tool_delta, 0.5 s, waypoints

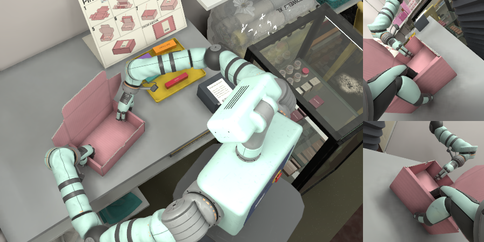R -111 1461 824, -1 100 -2, -53 -2 -85, 15, tips 14 26 104, 19 54 106, 5 53 103. L -234 1461 633, 0 100 0, -54 0 -84, 15, tips 11 -23 104, 15 -50 105, 3 -51 106. Base. Camera 2340, 6 87 48, 100 -7 0

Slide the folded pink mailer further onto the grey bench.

R510495444484498510519t499489500i499509500m499510502 L493510444518500505519t501507500i502486500m500489500 B500500500
